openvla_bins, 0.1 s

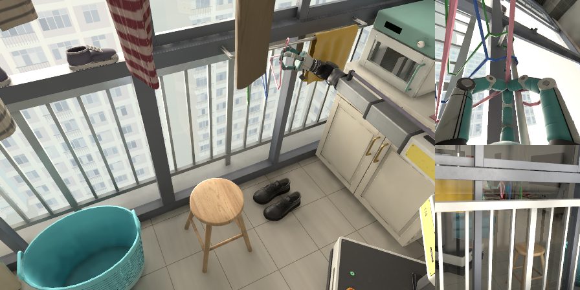R 288 -412 1336, -95 -26 -17, 31 -76 -57, 3, tips 0 -10 132, 8 4 132, -8 5 132. Camera 1768, 0 -70 -72

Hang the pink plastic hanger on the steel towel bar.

128 127 131 129 129 127 0 128 128 128 128 128 128 128 128 128
